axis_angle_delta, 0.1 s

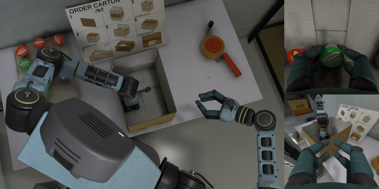R 387 -205 291, 0 91 -41, 100 0 0, 10, tips 19 -13 132, 19 13 131, -19 13 131, -19 -13 131. L 323 65 35, 0 0 -100, -73 -68 0, 32, tips 19 24 130, 19 -24 130, -19 -25 131, -19 24 131. Base. Camera 85 -115 1250, 23 12 -97, 45 -89 0

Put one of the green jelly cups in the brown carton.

right position: 0.0 0.0 0.0; gripper: 1.0; thumb: 0.0 0.0 0.0; index: 0.0 0.0 0.0; middle: 0.0 0.0 0.0; ring: 0.0 0.0 0.0
left position: 0.0 0.1 0.0; gripper: 3.0; thumb: 0.0 0.1 0.0; index: 0.0 0.1 0.0; middle: 0.0 0.1 0.0; ring: 0.0 0.1 0.0
base: 0.0 0.0 0.0
